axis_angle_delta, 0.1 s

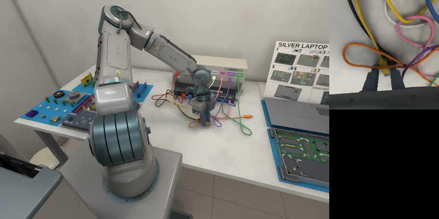R 423 -186 18, -12 -24 -96, 89 -45 0, 21. Base. Camera -144 -176 550, 73 24 -64, 29 -96 -3

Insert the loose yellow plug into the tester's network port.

position: 0.1 0.2 -0.4
base: 0.0 0.0 0.0
